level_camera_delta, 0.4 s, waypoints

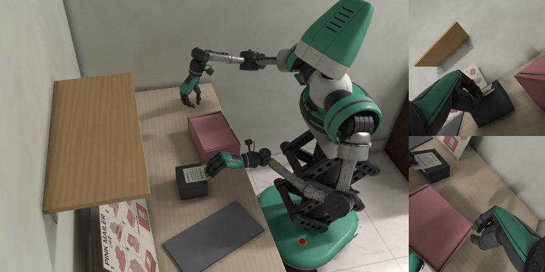R -38 1127 1453, 29 96 3, -83 26 -50, 10, tips 15 34 124, 21 59 125, 4 59 125, -12 60 121, -28 62 109. L 23 1201 1120, -77 61 -17, 60 79 13, 0, tips 16 -41 123, 21 -53 125, 4 -54 125, -13 -52 122, -27 -51 109. Base. Camera 1285, 0 67 74, 100 0 0

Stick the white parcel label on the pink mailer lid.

R500500500500500500501t500500500i500500500m500500500r500501500l500500500 L510473502500500499500t502483493i499510496m500507497r501505497l500499500 B500500500
